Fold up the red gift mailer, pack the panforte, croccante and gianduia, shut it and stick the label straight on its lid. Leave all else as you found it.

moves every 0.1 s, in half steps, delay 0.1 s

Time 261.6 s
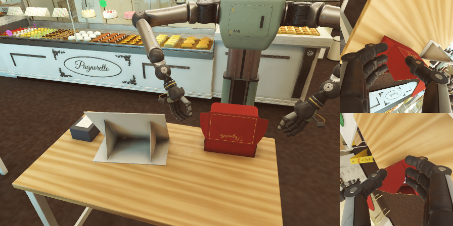C534 R513662491546574451447567552032t500474645i523524646m500524646r477524647e457575591 L616665461440580499424443468031t500525645i523476646m500476646r477477647e712567502

R499498502 L499500502
hold
hold
hold
R520498482500496500500 L474500503508496498500
R540498466500494500500 L450502508515492496500
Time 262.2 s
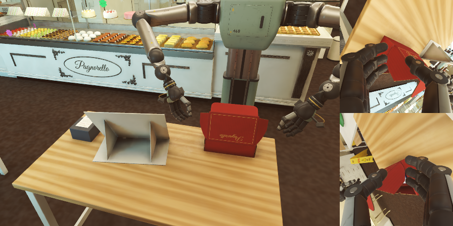C534 R512662491546574450447567552032t500474645i523524646m500524646r477524647e457575592 L615665461440580499424443468031t500525645i523476646m500476646r477477647e712568502

R552502469506494498500e513498436 L445506517513494496500
R554506485513496496500 L450506530508496498500
R558508507522498496500 L458504545
R556512524528500494500 L467504553498500501500
R554514529529500494500 L470508556494500502500
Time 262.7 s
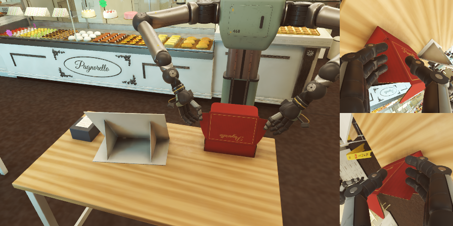C534 R527664486550578462447562557032t500474645i523524646m500524646r477524647e461575575 L601667468442582503425448460031t500525645i523476646m500476646r477477647e703569496

R550520530524500496500 L471512554490500503500
R544524531504500499500 L475518553485500504500r500500499
R539526537484500502500r500499500 L481524551477500506500
R527530544472500506500 L493530550469500509500e513532511
R517532545465500508500 L503534547465500510500e519542517
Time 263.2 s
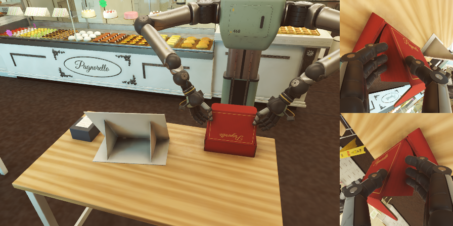C534 R538670494551580468448559562032t500474645i523524646m500524646r477525647e462578573 L595671480440580493426442467031t500525645i523476646m500476646r477475646e703574496

R512540542463500508500 L505540542463500510500e526562526
R508542535465500508500r500498500 L507540533465500510500r500502500e526572532
R503528520478500504500 L507526519479500506500r500503500e514546521
R500510508t500501500 Le505518509
R499504502498500501500r500497499
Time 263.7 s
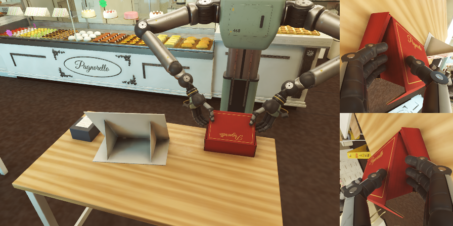C534 R541679502547570446444570543033t500473645i523524646m500524646r477525647e460586585 L596680489435571472430430485032t500526645i523476646m500476646r477474647e709587502

Rt500502500 Lr500504499
L500500500
L504494501t500501499i500498500m500498500r500502499
Rt500503499 L521462500t500505499i500494500m500494500r500498499
R502500501t500504499r500497500 L534428503500498500500t500509500i500491500m500491500r500493500
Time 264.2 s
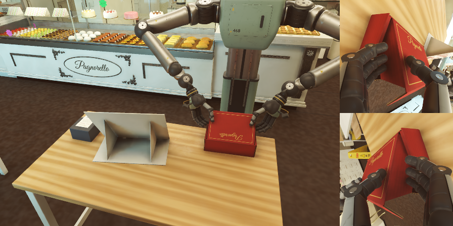C534 R540679502547570446444571543034t500473645i523524646m500524646r477524646e460587585 L597679489435570472430430486033t500527645i523475646m500475646r477474646e712586505

L523414514505492496500t500511500i500489500m500489500r500489500
Rt500504499 L499418525511486493500t500511500i500490500m500490500r500488500
Rt500504499 L480446524517476487500t500508500i500493500r500492500
Rt500504499 L468476519522468482500
Rr500497499 L464494512526466480500
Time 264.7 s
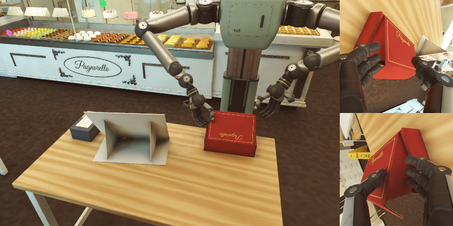C534 R541679502546570446443571543033t500473645i523524646m500524646r477524647e460587585 L599661492441575471430434473058t500538645i523463646m500463647r477463646e713577504

Rt500504499 L463500510526464480500
L464504512525460479500
Rt500504499 L462504513527458476500
L460504511529458476500
L458504512527458478500
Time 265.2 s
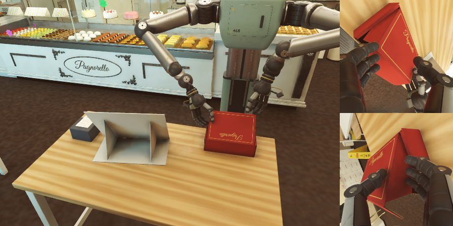C534 R541679502547570446443571543032t500474645i523524646m500524646r477524647e460587585 L589662496466591475436458436061t500541645i523462646m500462646r477461646e677567485

L458504514529456477500
Rt500505499 L460504513529458477500
L458504514529458477500e406496505
L461506515528458480500e413478509
L466504512522464483500e428476511
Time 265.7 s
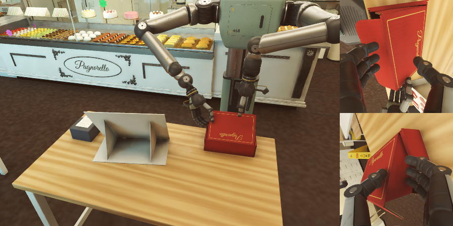C534 R540679502547570446443571542032t500474645i523524646m500524646r477524647e460587585 L578664499493600494463491408061t500541645i523462646m500462646r477461646e648565483

L483500505512482490500e461490509
Le487500504
hold
hold
Rt500503500
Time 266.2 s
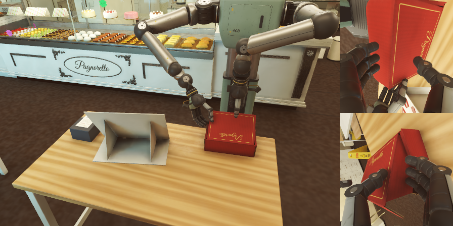C534 R540679502546570446443571543031t500475645i523524646m500524646r477524646e460587585 L573664501501600504478504402061t500541645i523462646m500462646r477461646e638561485

Rr500498500
Rt500502500 L502498501
L505498503
hold
hold
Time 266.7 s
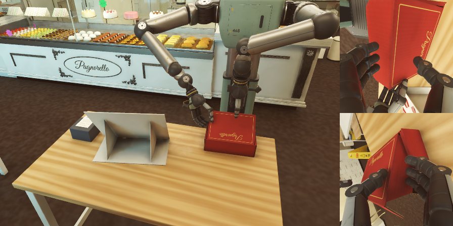C534 R540679502547570446444571543031t500475645i523524646m500524646r477524647e460587585 L573664501501600504478504403061t500541645i523462646m500462646r477461646e638561485

Rt500502499
Rr500499499 L502500501
Rt500501499 L505516511
L506536523
Rt500501500 L507540525
R502498501t500501500 L505534519
